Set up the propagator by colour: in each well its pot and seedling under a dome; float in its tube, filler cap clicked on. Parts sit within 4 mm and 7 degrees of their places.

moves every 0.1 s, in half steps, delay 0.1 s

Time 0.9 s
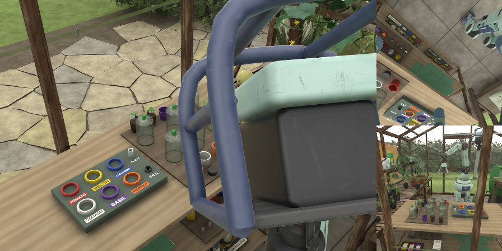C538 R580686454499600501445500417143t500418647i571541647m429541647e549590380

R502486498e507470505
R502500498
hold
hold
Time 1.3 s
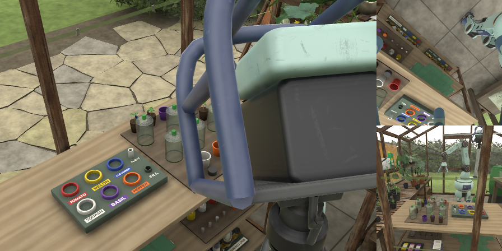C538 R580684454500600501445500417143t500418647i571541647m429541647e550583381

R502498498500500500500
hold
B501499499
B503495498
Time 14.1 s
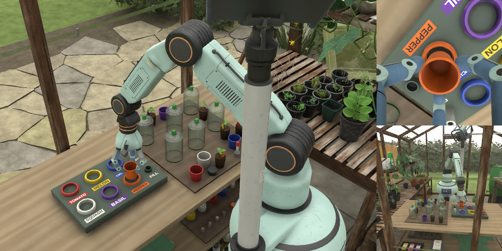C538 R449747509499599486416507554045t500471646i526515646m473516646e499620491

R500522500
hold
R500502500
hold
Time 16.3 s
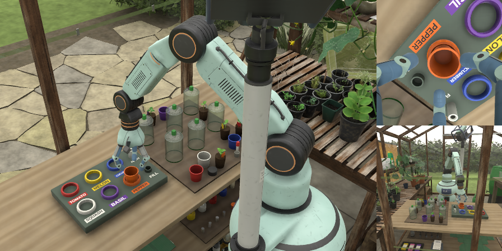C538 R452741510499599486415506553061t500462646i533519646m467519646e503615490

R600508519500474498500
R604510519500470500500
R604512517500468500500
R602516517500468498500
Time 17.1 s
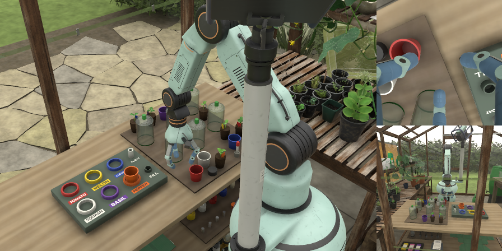C538 R495745517505599487401506514061t500462646i533519646m467520646e520606497

R550510509502490500500
R533508507500494500500
R519504503
hold
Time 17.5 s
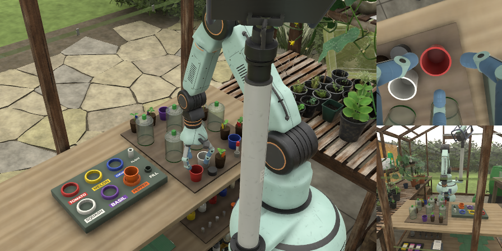C538 R507747518506599487400506505061t500462646i533519646m467520646e524605500

hold
hold
R500512500
R500524502
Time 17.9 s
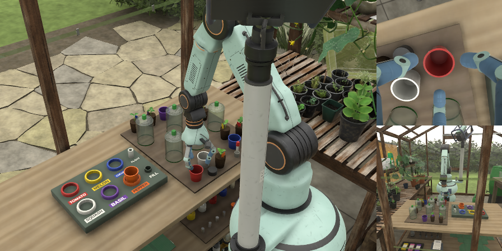C538 R507748518506599487400507505061t500462646i533519646m467520646e524605500

R498530502
R498532500
R500532500
R502528500
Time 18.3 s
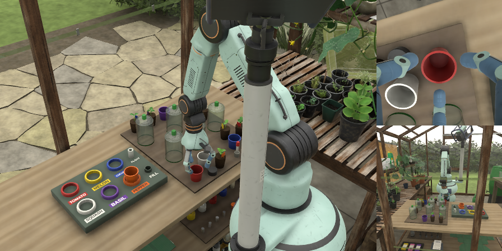C538 R507754519506599487400507505061t500462646i533519646m467520646e521610504

R502522500
R500514500
R500508500
hold
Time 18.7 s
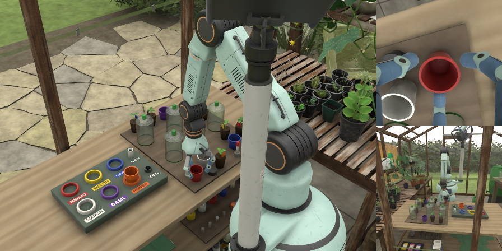C538 R507759519506599487400507505061t500462646i533519646m467520646e519614507

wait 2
Rt500505500i496498500m503497500
hold
Rt500505500i496498500m504498500
Rt500505500i496498500m504498500
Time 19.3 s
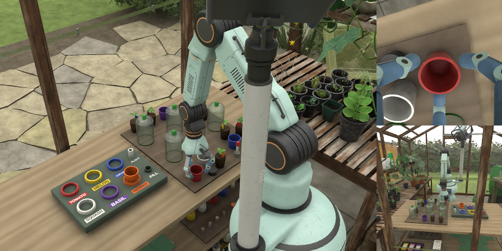C538 R507759519506599487400507505055t500465646i531518646m469518646e519614507

Rt500505500i496498500m504498500
Rt500505500i496498500
Rt500502499i498499499
Rt500505498i493496498m507496498
Rt500508497i489493496m511494496
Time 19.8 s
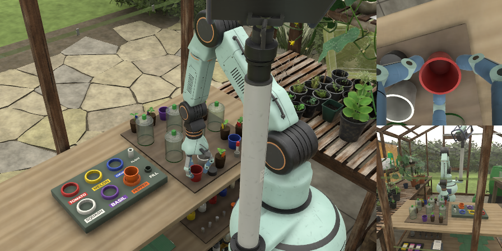C538 R507759519506599487400507505048t500470647i528516647m471517647e519614507

hold
hold
Ri490495497m510494497
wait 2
R498480500
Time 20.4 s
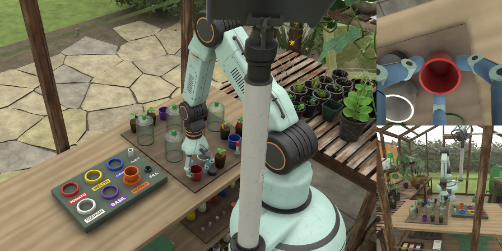C538 R507759519506599487400507505046t500470646i527515646m473516646e519614507

R494460499
R479446495500502500500
R460438492500506500500
R433444486500510500500
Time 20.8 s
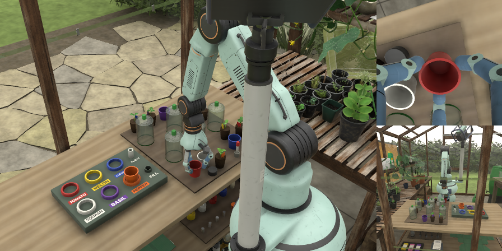C538 R505752518506599488400507505046t500470646i527515646m473516646e521609502

R414458483500514498500
R406462482500516498500
R404464480500518500500
R406464480498520502500
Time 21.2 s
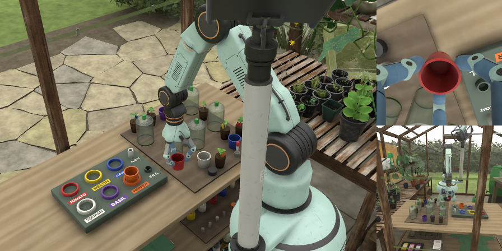C538 R488741515506599488401508515046t500470646i527515646m473516646e518605493

R406464480498520502500
R406468480500522502500
R404474480500524500500
R402484480500524500500
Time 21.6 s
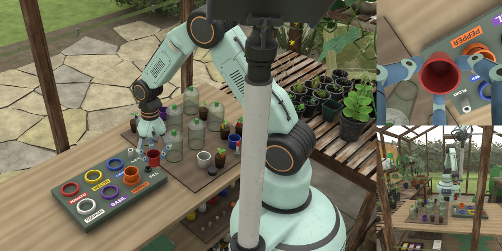C538 R467733511503599487405507531046t500470646i527515646m473516646e513606488

R400496481500524502500
R400506481500526502500
R400514479500526502500
R402522478498524502500
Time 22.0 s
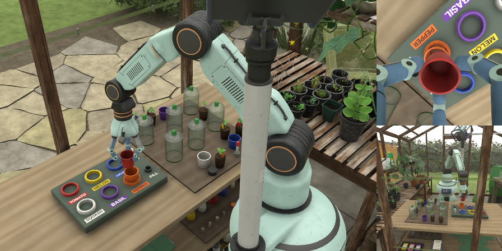C538 R445731507501599487413508548046t500470646i527515646m473516646e503613486

R402528480498522502500
R402530480500522502500
R404530480500520502500
R410530481500518502500
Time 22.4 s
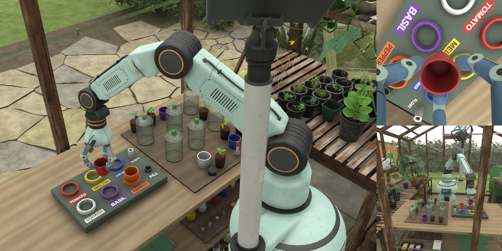C538 R423737502499599486423508563046t500470646i527515646m473516646e491627484

R417528484500516502500
R425524485500512502500
R437522487500508502500
R452516491500506502500
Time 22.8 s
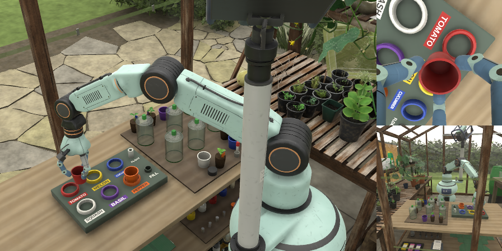C538 R404742498497599486431508572046t500470646i527515646m473516646e481644482

R465512493500504502500
R481506497500502502500
hold
hold
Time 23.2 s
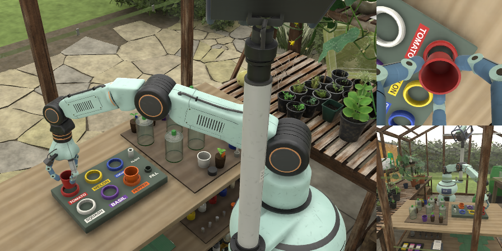C538 R397745497496599487433507574046t500470646i527515646m473516646e477655480

hold
R500512498
R498522498
R498526498
